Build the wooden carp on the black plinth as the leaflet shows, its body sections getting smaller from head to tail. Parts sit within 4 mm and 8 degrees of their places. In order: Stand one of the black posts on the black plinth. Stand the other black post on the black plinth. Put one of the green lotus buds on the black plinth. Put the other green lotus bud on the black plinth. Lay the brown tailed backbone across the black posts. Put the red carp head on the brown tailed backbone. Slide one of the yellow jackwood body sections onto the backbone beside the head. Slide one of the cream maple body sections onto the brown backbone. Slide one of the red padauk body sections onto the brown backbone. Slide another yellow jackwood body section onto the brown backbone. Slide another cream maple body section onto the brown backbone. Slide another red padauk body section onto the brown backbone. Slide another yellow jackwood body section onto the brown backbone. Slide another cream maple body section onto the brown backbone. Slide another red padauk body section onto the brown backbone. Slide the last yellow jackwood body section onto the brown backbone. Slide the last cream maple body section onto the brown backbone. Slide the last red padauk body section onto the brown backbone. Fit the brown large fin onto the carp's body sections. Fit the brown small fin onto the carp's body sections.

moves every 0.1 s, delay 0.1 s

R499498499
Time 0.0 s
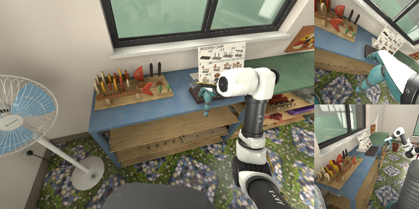C547 R551601347500600500507500600096t515488623i521606624m504606625r487607622l472604602e575614280 E504546

R499499499
Re501498495
Re500496492
R498499499e500493488
Re500492485
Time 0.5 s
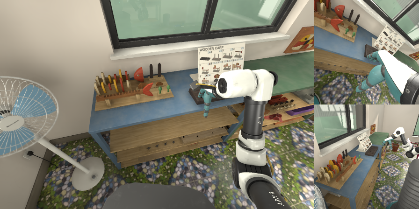C547 R551603347500600500507500600096t515488623i521606624m504606625r487607622l472604602e575615279 E504546

Re499490483
Re499488482
Re499487481
R499499499e499486482
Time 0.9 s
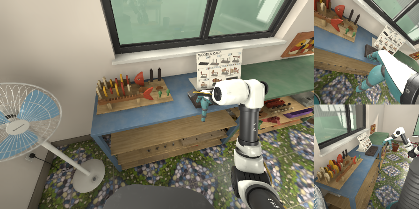C546 R551611349500600500507500600096t515488623i521606624m504606625r487607622l472604602e574619276 E504546

Re499486483
Re499487485
R499499499e500489487
Re500492490
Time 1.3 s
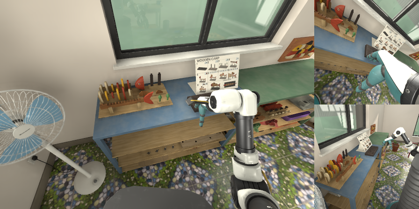C546 R551620350500600500507500600096t515488623i521606624m504606625r487607622l472604602e573623271 E504546

hold
hold
hold
hold
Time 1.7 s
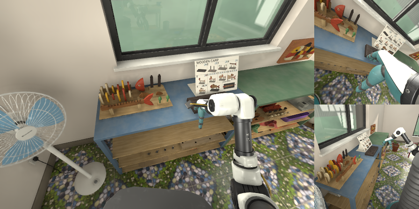C546 R551623350500600500507500600096t515488623i521606624m504606625r487607622l472604602e572623269 E504546

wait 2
E499500
E485501
E457503
E422506
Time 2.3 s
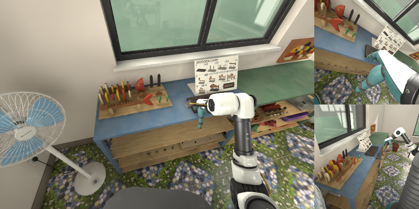C546 R550622351500600500506500600096t515488623i521606624m504606625r487607622l472604602e572623270 E503546

E392508
E374509
E373509
E388508
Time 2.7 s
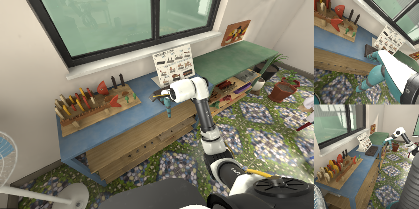C548 R502622361500600500468500595096t515488623i521606624m504606625r487607622l472604602e553623294 E481547

E418506
hold
hold
hold
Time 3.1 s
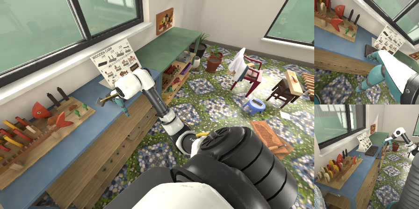C549 R451621352500600500434500575096t515488623i521606624m504606625r487607622l472604602e525622311 E458549

hold
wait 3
R499498499
R497497498500500502500
R494495496499500505500
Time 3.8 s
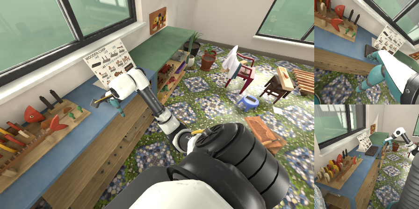C549 R448621351500600500432500573096t515488623i521606624m504606625r487607622l472604602e523622311 E457549

R490493493497501509500
R487490491495501513500
R483486488493501518500
R480481485490502522500
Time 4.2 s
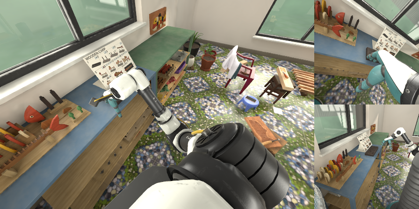C549 R445619349490599497433495574096t515488623i521606624m504606625r487607622l472604602e524622311 E457549

R478475481486502525500
R478469478482502528500
R480463476478503531500
R483456474473503533500
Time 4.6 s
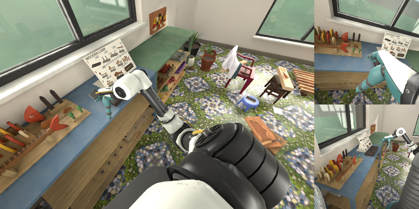C549 R436610342460590481437488577096t515488623i521606624m504606625r487607622l472604602e527622312 E457549

R488450474469502533500
R493443477465502534500
R500439482460501534500
R507436487456500533500
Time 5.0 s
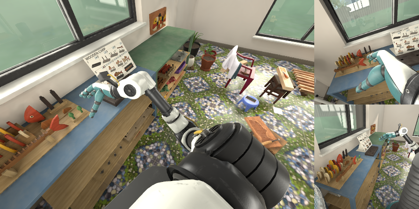C549 R429591332427552455444493583096t515488623i521606624m504606625r487607622l472604602e533621313 E457549

R513436495454499531500
R518438502453498529500
R522442510452497528500
R525447517452497526500
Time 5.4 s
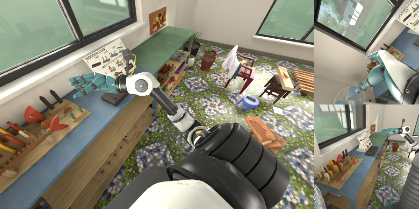C549 R433565329419489443442519579096t515488623i521606624m504606625r487607622l472604602e540620314 E457549

R527454523454496523500
R526462526458495521500
R525470528461495519500
R522477528465496517500
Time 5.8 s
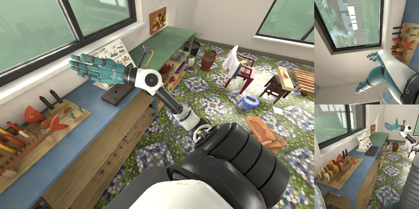C549 R444545338433436462429541557096t515488623i521606624m504606625r487607622l472604602e546618315 E457549

R518483525470497514500
R514488520476498511500
R511492515482498508500
R507495509489498506500
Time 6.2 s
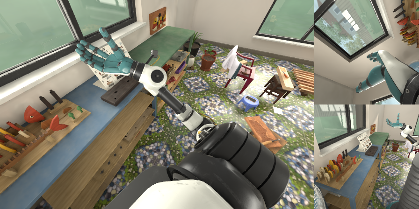C549 R452538350449415491418545535096t515488623i521606624m504606625r487607622l472604602e549617315 E457549

R502496504494499503500
R499498501
hold
hold
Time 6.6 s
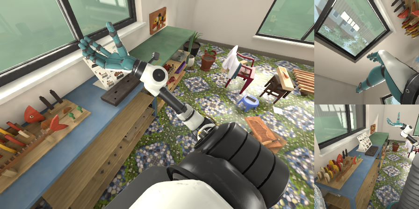C549 R454537353453412500415545529096t515488623i521606624m504606625r487607622l472604602e550617315 E457549

R499498498
hold
R499498499
R500498501497500501500
R503498506493500503500
R507498511488500506500
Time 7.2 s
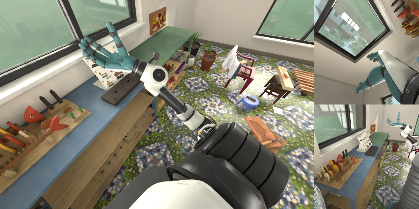C549 R455537353453411500415545529096t515488623i521606624m504606625r487607622l472604602e550617315 E457549

R511499518483500508500
R514501524478499510500
R517503529474499512500
R520508535469500514500
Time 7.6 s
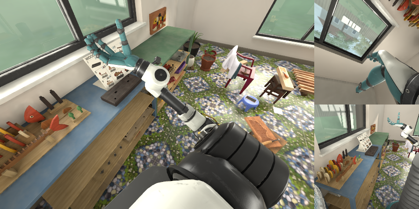C549 R459537361462409519411541519096t515488623i521606624m504606625r487607622l472604602e552616314 E457549

R523515539464501516500
R526522543460501518500e512497494
R527531544457502520500e512498493
R528540544455504521500
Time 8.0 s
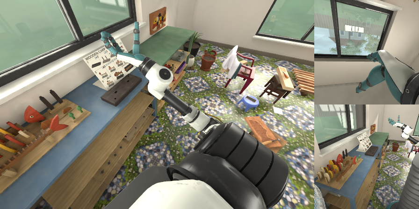C549 R469543377479421558404528503096t515488623i521606624m504606625r487607622l472604602e557615313 E457549

R530550542452506522500
R531560539450508523500
R532568532450511524500
R533576524449514524500
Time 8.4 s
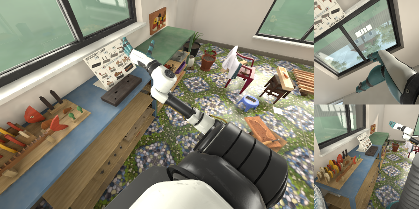C549 R481563396500466594400500500096t515488623i521606624m504606625r487607622l472604602e562614311 E457549

R534580514450517523500
R533580503451519521500
R529576495452520521500
R520562490455519522500
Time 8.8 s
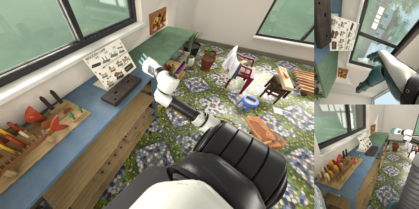C549 R495596403520533592406479528096t515488623i521606624m504606625r487607622l472604602e567612309 E457549

R510546489461518523500
R502531488466516523500
R498523488470515521500
R497517487472515518500
